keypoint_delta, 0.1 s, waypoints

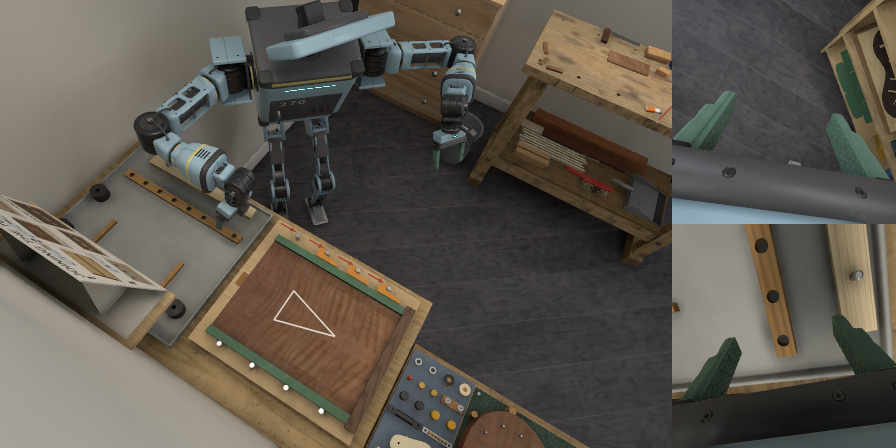R -245 1160 635, -29 96 3, 50 13 86, 90. L 502 1130 881, 17 90 -39, -91 0 -42, 90. Base. Camera 1267, 8 88 47, 100 -9 0

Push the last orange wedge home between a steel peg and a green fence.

R397509483521482445428494481 L500500500500501501501501499 B500500500
